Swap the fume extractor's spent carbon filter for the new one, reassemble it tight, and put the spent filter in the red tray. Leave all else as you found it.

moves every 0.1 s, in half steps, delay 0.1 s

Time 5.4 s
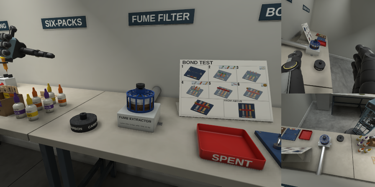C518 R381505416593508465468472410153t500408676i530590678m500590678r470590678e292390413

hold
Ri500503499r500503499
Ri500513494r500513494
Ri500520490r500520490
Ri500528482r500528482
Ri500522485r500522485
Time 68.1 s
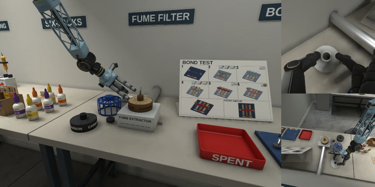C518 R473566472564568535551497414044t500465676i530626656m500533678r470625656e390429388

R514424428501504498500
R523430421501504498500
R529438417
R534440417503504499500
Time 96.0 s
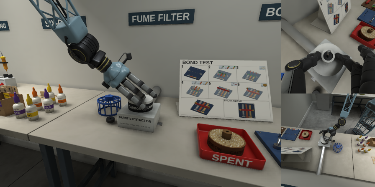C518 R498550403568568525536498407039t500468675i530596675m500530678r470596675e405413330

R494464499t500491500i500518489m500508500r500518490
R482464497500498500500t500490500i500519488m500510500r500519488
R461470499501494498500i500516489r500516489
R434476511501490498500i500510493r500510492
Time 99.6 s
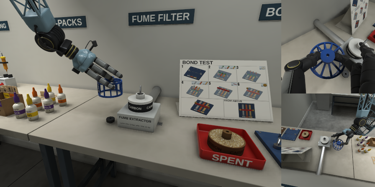C518 R461535427567564537550498413038t500467675i530600675m500528677r470601674e395398335

R567420457500508500500m500473490r500497501
R579434449500508500500i500499500r500496502
R585446445500508500500
R587458444500506500500t500518495i500498500m500474491
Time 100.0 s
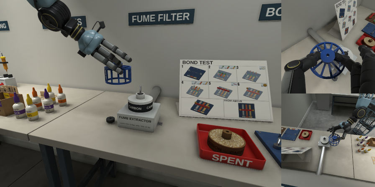C518 R474518418570564533544498410038t500467675i530597676m500528677r470597675e386386331

R590472443500506500500
R586492443500508500500
R565520456500510500500
R540548474500508500500
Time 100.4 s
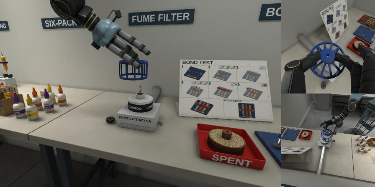C518 R493512406571564529540498408038t500467675i530595676m500528677r470595677e385386328

R518576488499506497500
R506588496i500499501m500475491e557568483
R499576502e547558483
R500548500e530540487
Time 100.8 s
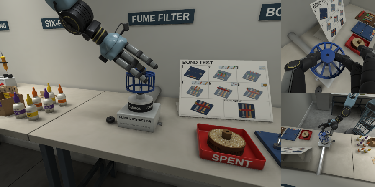C518 R498526403572564526536497407038t500467675i530595676m500528677r470595677e395397327

R498522499
hold
hold
hold
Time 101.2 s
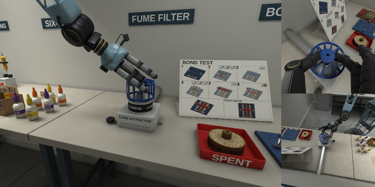C518 R498532403572564526536497407038t500467675i530594677m500528677r470595677e399402325

hold
R498502499
R497506497
R497518497
R500528500
R500534500
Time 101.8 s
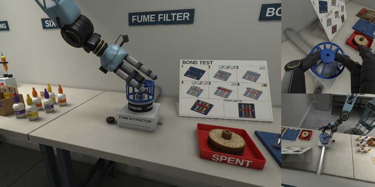C518 R498534402572564526536497407038t500467675i530594677m500528677r470595677e400403325

R500534500
R498528499
R500522500
R500512500
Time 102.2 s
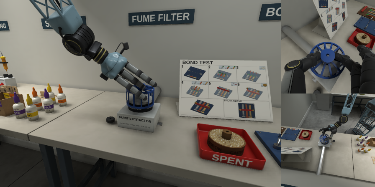C518 R498541402572564526536497407038t500467675i530594677m500528677r470595677e403408324

R498506499
R500506500501500503500
hold
hold
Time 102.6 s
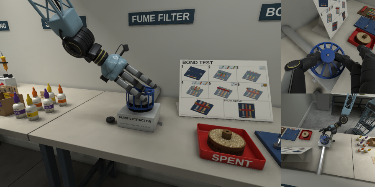C518 R498542403573564526536498407038t500467675i530594677m500528677r470594677e404409324

R498498499
R498492499
R500492500
hold
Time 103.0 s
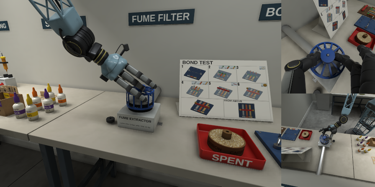C518 R498541402572564526536498407038t500467675i530594677m500528677r470594677e403409324

R500498500
hold
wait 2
R500500500
R500506500
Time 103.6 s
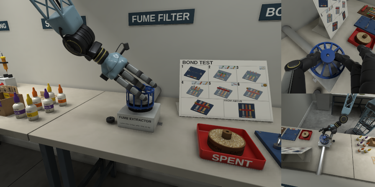C518 R498540402572564526536498407038t500467675i530594677m500528677r470594677e403408324

R500512500
R500512500
hold
R500506500501500503500
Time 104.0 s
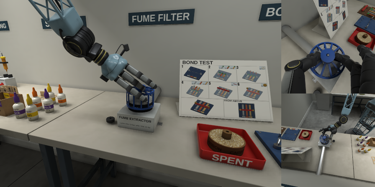C518 R498542403572564527536498407038t500467675i530594677m500528677r470594677e403409324

hold
hold
R500498500
R500492500
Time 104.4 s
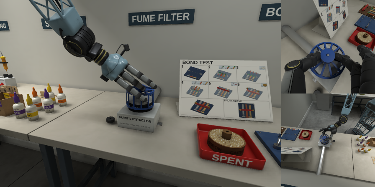C518 R498541403572564527536499407038t500467675i530594677m500528677r470594677e403409324

R500492500
Rm500476492
hold
hold
hold
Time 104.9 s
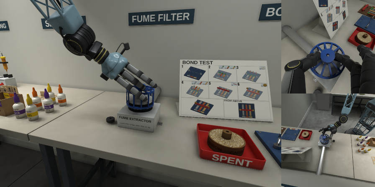C518 R498541403571565527536499407038t500467675i530594677m500528677r470594677e403408324

hold
R501506498
R501512498
R500510500
R500504500502500501500
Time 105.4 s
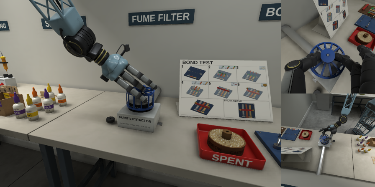C518 R498542402571565527536499407038t500467675i530594677m500528677r470594677e403409324

hold
hold
R500510500
R497518501
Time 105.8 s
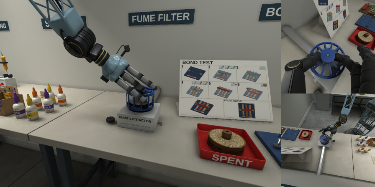C518 R498542402571565527536500407038t500468675i530594677m500528677r470594677e404410323

R500516500
R500506500
hold
hold
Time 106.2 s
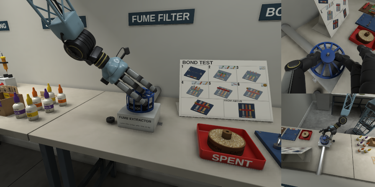C518 R498545402571565527536499407038t500468675i530594677m500528677r470594677e405412323

R500500500t500513496m500482495
Rt500504499m500494499
Rt500499500m500500501
Rm500501500
Rt500499500
Rm500501500
Rt500497500m500503500
R500494500t500493500i500510495m500508500r500510495
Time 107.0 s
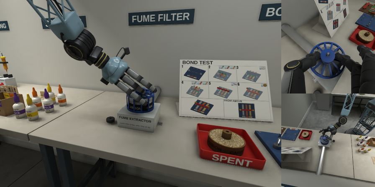C518 R498545402571565527536499407042t500465676i530594677m500530678r470594677e405412323

R500478500t500490500i500519490m500512500r500517491
R496464498496496500500t500494500i500520489m500509500r500523486
R485464495484488502500i500516489m500504500r500519487
R473466493471476501500i500510492
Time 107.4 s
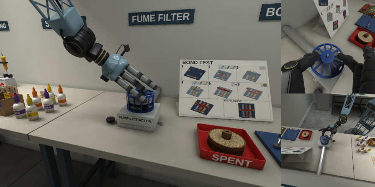C518 R498541402571565527537499407059t500458676i530610669m500540678r470610669e403408324

R461466490462466501500i500505496m500499500r500508493
R455466487455460502500i500506495
R456472490457460503500i500505496r500504497
R463480495462460503500i500505496
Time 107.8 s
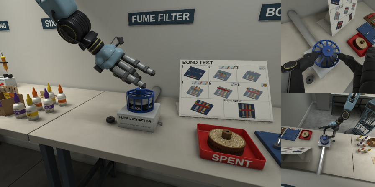C518 R490534400564572526557477421060t500458676i530617663m500540678r470622659e392394335

R466488494463462504500i500505496
R463492495461458505500i500505496
R458494501459452504500i500504496
R458500501456446505500
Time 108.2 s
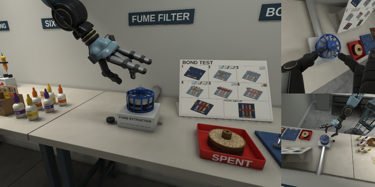C518 R482531399556580523577461450060t500458676i530622659m500540678r470625657e380385350

R461510500456440507500i500503497
R463520506456434507500
R469530506457432508500i500503497
R474538504458430510500i500504496e506524535
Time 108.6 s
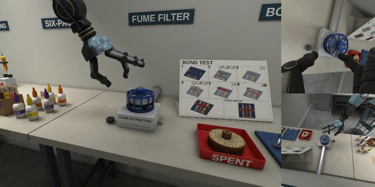C518 R473533399543588518590456500060t500458676i530622660m500540678r470625657e373384362

R479544504462430512500e520530524
R481552505467428512500i500503497e532536512
R485562500470428513500
R488572502474426515500
